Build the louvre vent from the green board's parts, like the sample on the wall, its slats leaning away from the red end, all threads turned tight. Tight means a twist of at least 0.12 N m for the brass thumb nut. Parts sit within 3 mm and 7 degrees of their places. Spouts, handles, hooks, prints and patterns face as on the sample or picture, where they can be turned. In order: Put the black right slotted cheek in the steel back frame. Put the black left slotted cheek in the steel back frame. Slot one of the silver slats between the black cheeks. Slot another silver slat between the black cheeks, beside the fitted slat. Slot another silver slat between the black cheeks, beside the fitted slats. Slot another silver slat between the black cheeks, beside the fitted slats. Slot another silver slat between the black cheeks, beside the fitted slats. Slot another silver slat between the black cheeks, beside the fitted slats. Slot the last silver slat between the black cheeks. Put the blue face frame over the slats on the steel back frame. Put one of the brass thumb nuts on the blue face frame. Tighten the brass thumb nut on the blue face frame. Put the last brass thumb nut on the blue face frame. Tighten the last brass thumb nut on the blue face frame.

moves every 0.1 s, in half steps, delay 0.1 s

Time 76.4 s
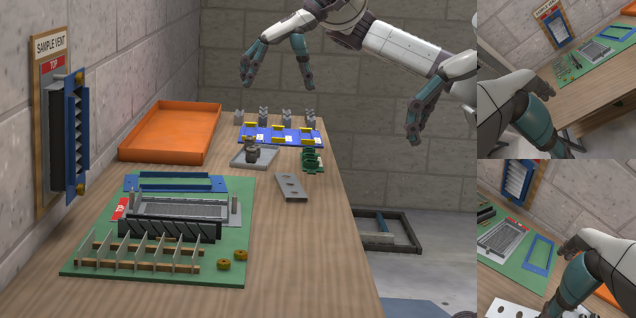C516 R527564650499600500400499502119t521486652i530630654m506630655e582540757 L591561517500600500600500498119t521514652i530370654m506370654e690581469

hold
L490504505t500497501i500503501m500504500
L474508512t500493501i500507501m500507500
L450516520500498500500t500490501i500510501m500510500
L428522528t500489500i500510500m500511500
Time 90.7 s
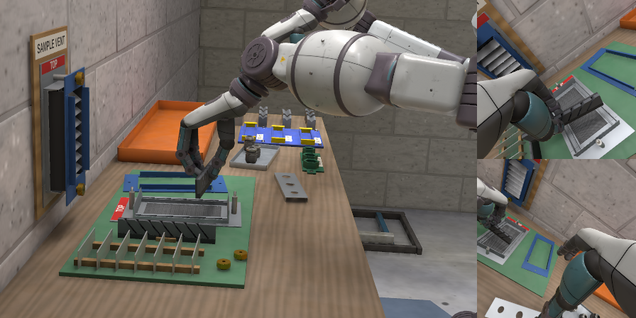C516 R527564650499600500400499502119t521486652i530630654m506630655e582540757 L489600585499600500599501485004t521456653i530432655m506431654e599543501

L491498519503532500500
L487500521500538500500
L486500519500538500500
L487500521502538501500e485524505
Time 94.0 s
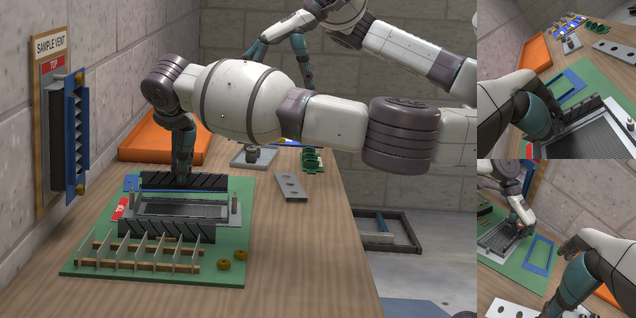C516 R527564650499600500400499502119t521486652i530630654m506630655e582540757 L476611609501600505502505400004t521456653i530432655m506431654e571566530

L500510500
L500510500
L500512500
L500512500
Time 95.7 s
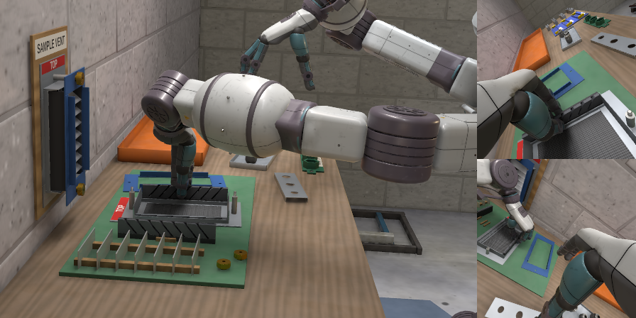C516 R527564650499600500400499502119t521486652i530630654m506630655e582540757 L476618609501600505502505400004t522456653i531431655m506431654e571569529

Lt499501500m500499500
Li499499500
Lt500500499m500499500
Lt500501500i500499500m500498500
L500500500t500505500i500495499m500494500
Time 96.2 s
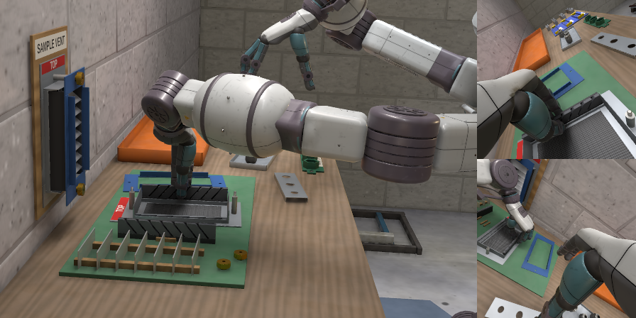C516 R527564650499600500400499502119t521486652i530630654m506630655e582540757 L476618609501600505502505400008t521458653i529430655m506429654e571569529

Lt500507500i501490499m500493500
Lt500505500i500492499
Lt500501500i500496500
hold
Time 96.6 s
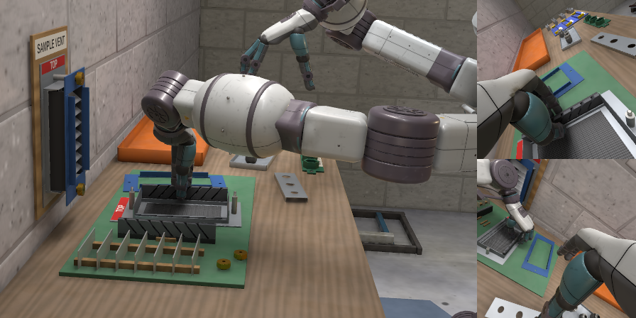C516 R527564650499600500400499502119t521486652i530630654m506630655e582540757 L476618609501600505502505400022t521464653i530421654m506422654e571569529

hold
L500482500t500499500
L501462498500498500500
L500442494500492500500e507476492
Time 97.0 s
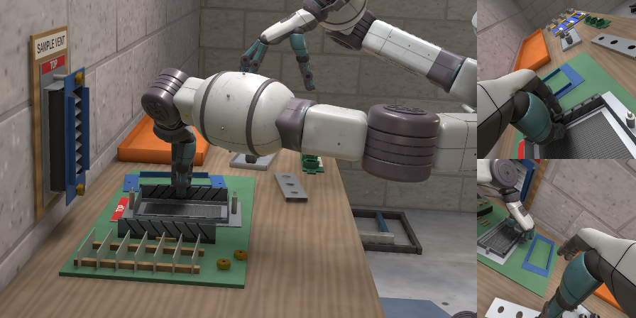C516 R527565650499600500400499502119t521486652i530630654m506630655e582540757 L476613609501600505504505400020t521462653i530422654m506422654e571567529

L501436490498482499500e510474485
L499452483498472499500
L500472479500466500500
L500490476500462500500
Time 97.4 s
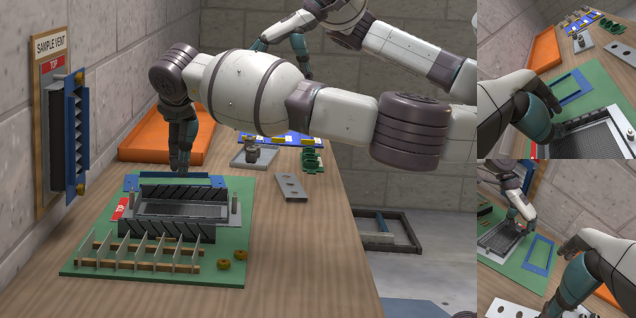C516 R527564650499600500400499502119t521486652i530630654m506630655e582540757 L476604605500600504525504403020t521462653i530422654m506422654e575562524

L500492476500462500500
L500498476498462499500
L500498479498462499500
L500500479500462500500
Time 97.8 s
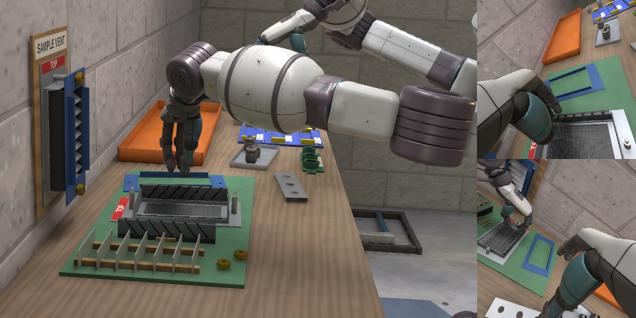C516 R527564650499600500400499502119t521486652i530630654m506630655e582540757 L475603600500600503552502415020t521462653i530422654m506422654e581557516

L500500476500462500500
L500502476500462500500
L500500479499462502500
L498500477497462500500e520480483
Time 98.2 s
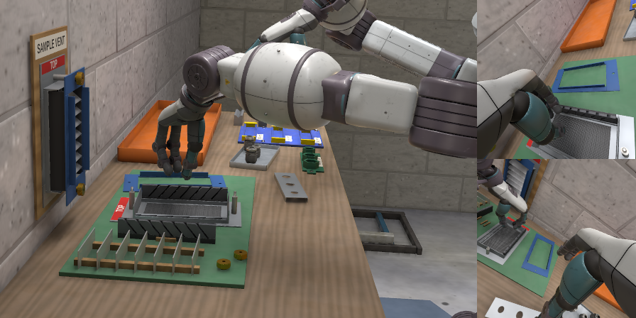C516 R527564650499600500400499502119t521486652i530630654m506630655e582540757 L475603595499600503572502431020t521462653i530422654m506422654e587552511

L498500477498462499500
L498500477498462499500
L500502476498462499500
L501500477498462499500
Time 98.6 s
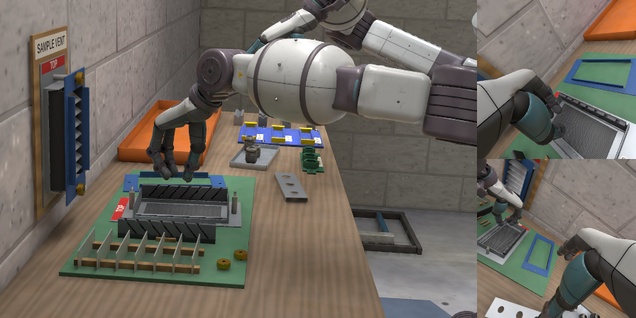C516 R527564650499600500400499502119t521486652i530630654m506630655e582540757 L475603590500600502589501454020t521462653i530422654m506422654e590547508

L501500477497462500500
L498500477497462500500
L497500479500462500500e504486501
L498500477500462500500e503486503
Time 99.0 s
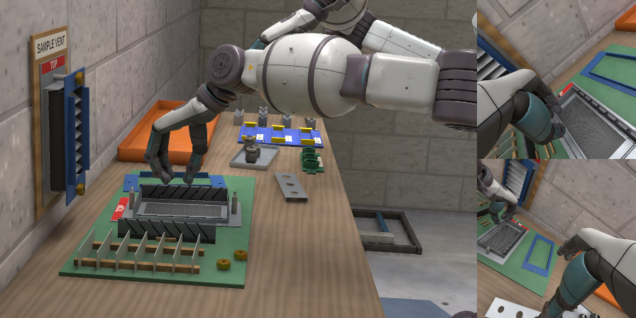C516 R527564650499600500400499502119t521486652i530630654m506630655e582540757 L475603585500600501598501481020t521462653i530422654m506422654e592543508

L500502476497462500500e500486506
L500500479497462500500
L500500479498462499500
L498500477498462499500
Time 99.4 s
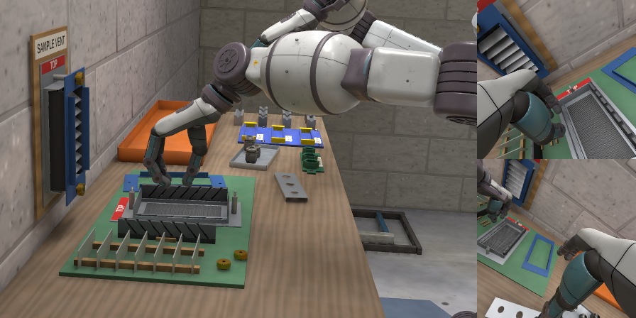C516 R527564650499600500400499502119t521486652i530630654m506630655e582540757 L475603579500600501599500514020t521462653i530422654m506422654e592539510

L498502477497462500500
L498500477497462500500
L500500479497462500500
L498500477497462500500
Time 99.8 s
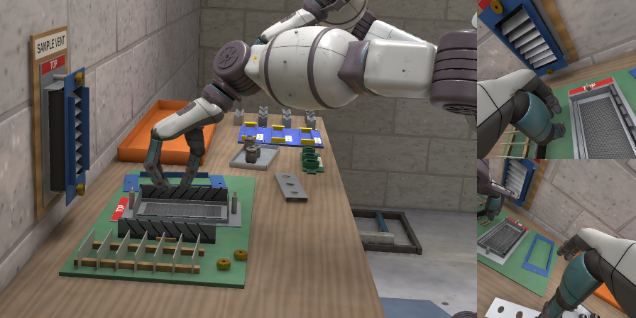C516 R527564650499600500400499502119t521486652i530630654m506630655e582540757 L474603575499600500592501538020t521462653i530422654m506422654e590536513

L498500477497462500500e487494518
L498502477498462499500
L498502477498462499500
L498502477497462500500
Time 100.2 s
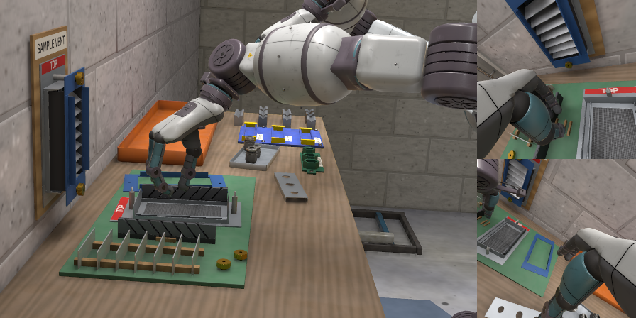C516 R527564650499600500400499502119t521486652i530630654m506630655e582540757 L474603569499600499575501566020t521462653i530422654m506422654e588535517

L498498477497462500500
L498500477497462500500
L498502477497462500500
L498502477498462499500
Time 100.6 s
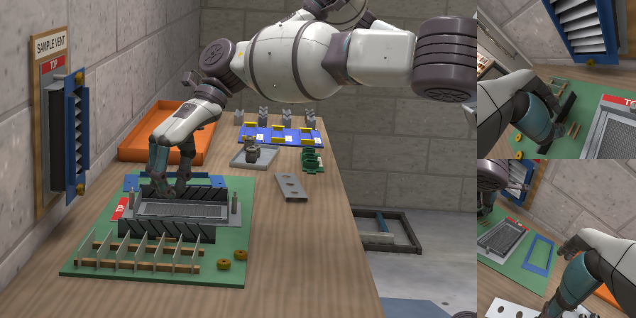C516 R527564650499600500400499502119t521486652i530630654m506630655e582540757 L474603565499600498556502583020t521462653i530422654m506422654e584533522

L498500477500462500500
L498502477499462502500e479508524
L498504477497464500500
L497508482498468499500
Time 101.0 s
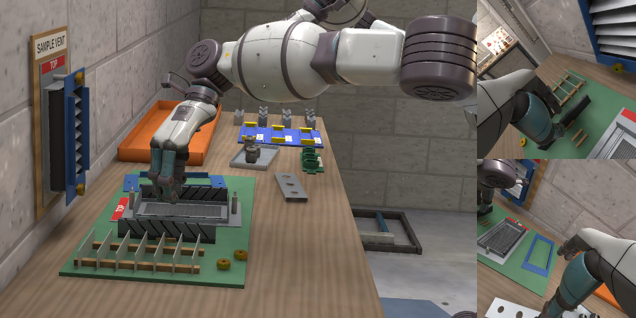C516 R527564650499600500400499502119t521486652i530630654m506630655e582540757 L474604559499600498528503596020t521462653i530422654m506422654e581534527

L499512483498472499500
L499514486497476500500
L499516489497480500500
L499524492500486500500
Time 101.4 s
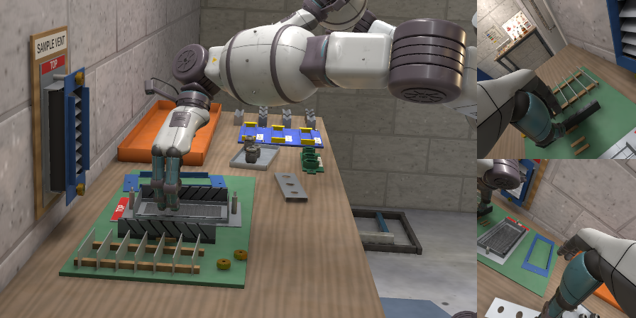C516 R527564650499600500400499502119t521486652i530630654m506630655e582540757 L474607557499600497512503599020t521462653i530422654m506422654e577536531

L501528493500490500500
L501520496
hold
hold
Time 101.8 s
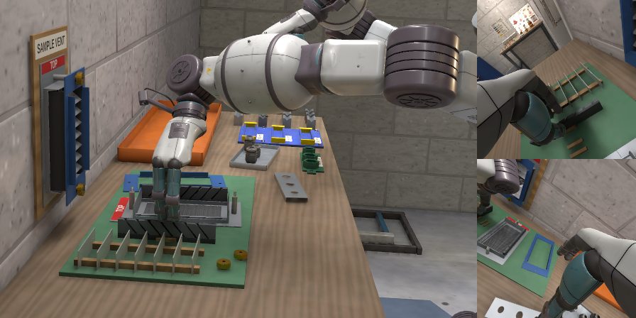C516 R527565650499600500400499502119t521486652i530630654m506630655e582540757 L474611556499600497508503600020t521462653i530422654m506422654e576538531

hold
hold
L499514502e494512500
L499530502497498500500e494524498
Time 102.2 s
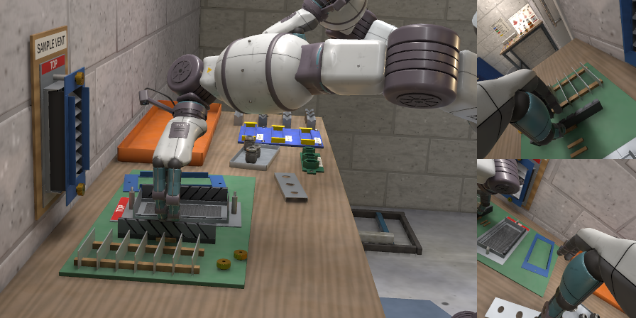C516 R527564650499600500400499502119t521486652i530630654m506630655e582540757 L474611556499600497508503600020t521462653i530422654m506422654e576539531

L499538502
L499532502
L500518500
hold
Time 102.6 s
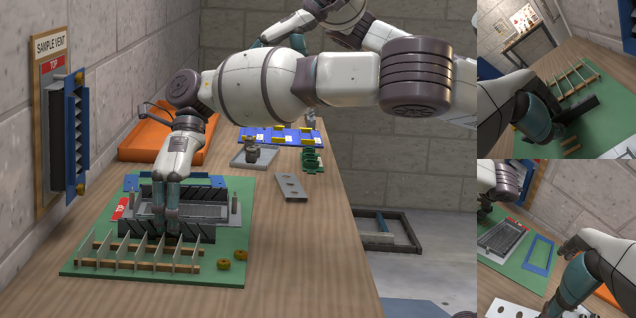C516 R527564650499600500400499502119t521486652i530630654m506630655e582540757 L474618556499600495507505600020t521462653i530422654m506422654e575542531

hold
Lt500498500i500501500m500502500
Lt500495500i500504500m500505500
hold
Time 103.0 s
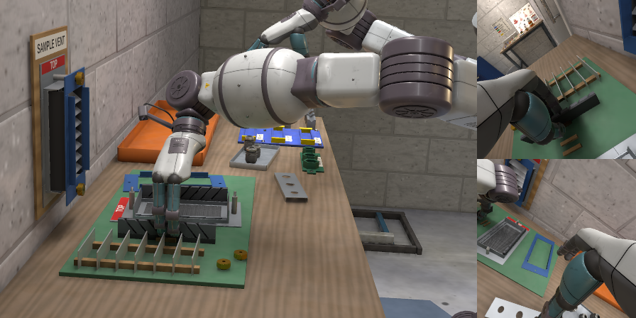C516 R527564650499600500400499502119t521486652i530630654m506630655e582540757 L474618556499600495507505600015t521459653i530424654m506425655e575542531

Lt500495500i500504500m500505500
Lt500496500i500504500m500505500
Lt500496500i500504500m500505500
Lt500501500i500504500m500501500
